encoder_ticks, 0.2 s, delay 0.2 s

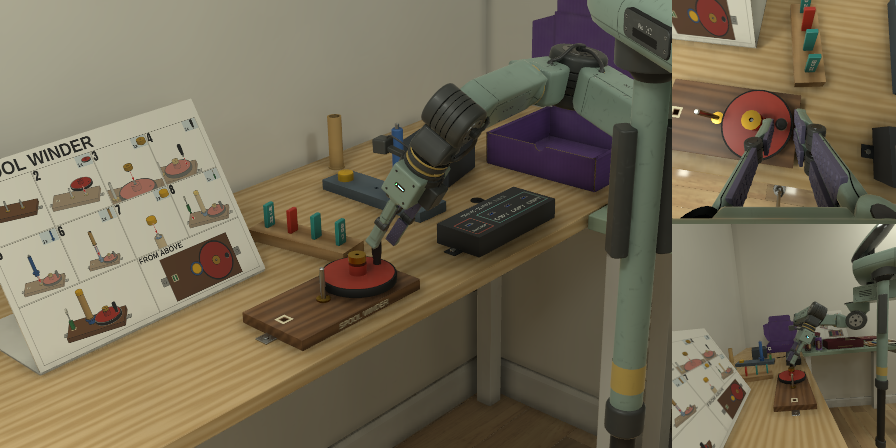R joints -3 93 -80 135 -112 97 91, 430 407 89, 38 37 -85, 69 -72 0, 26. Torso joints 616. Base. Camera -1115 682 796, 91 -12 -40, -15 -99 -5
2013,3107,1141,3581,769,3147,3086,26,616,0,0,2048

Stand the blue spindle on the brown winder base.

2120,3120,1207,3575,807,3141,3003,46,616,0,0,2048
